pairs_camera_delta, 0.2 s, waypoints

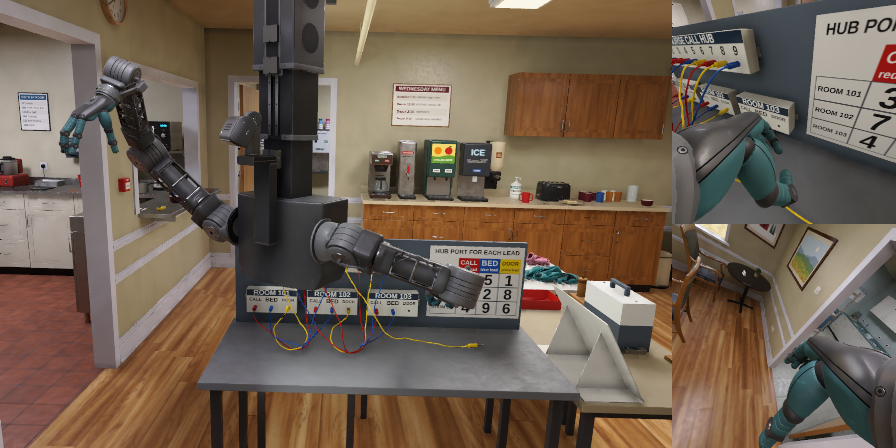R -612 -188 1255, -3 98 19, -55 15 -82, 96, tips 15 -12 123, 21 106 124, 4 106 125, -13 107 122. L 398 306 1853, 33 79 51, 69 16 -70, 15, tips 17 -26 106, 17 -68 108, 7 -44 74, -10 -40 66. Base. Camera 812, 3 -98 -19

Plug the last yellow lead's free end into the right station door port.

R: position x=+0 y=+0 z=+0 | L: position x=+37 y=+37 z=-3 rotation rx=-0.5 ry=+8.4 rz=+1.5 grip=+1 thumb thumb_x=+0 thumb_y=+0 thumb_z=+0 index index_x=+0 index_y=+1 index_z=+0 middle middle_x=+0 middle_y=+0 middle_z=+0 ring ring_x=+0 ring_y=+0 ring_z=+0 | base forward=+0 left=+0 turn_left=+0.0
